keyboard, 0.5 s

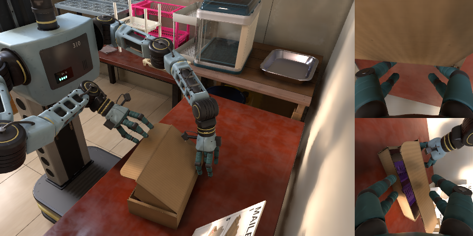R -106 576 656, 79 58 -18, 46 -76 -46, 64, tips 19 -40 131, 19 40 131, -19 39 132, -19 -40 131. L 125 688 614, 11 97 -23, 38 17 91, 59, tips 19 38 132, 19 -38 131, -19 -38 131, -19 38 131. Base. Camera 1352, 1 61 79, 100 -2 0

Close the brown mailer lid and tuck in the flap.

R> d7 r13 s3 q1 x1 L> x1
